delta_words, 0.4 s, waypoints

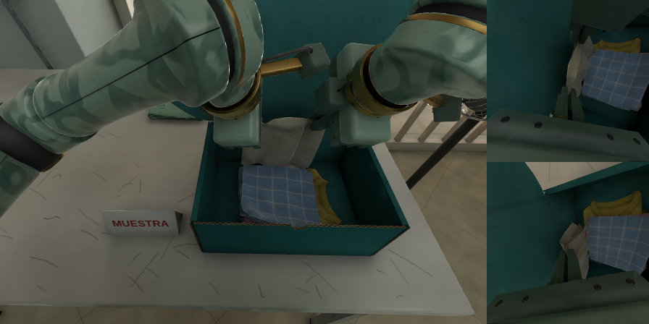R 121 239 286, -15 83 54, -1 55 -84, 3. L 18 239 283, 24 81 53, -2 55 -84, 3. Base. Head 0 50. Camera 414, 0 77 64, 100 0 0

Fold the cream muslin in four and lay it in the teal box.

R down 16 near 36 tipnear 9 tipleft 1 open 2 L left 1 down 17 near 35 tipnear 9 tipleft 1 open 3 B500500500 E500499
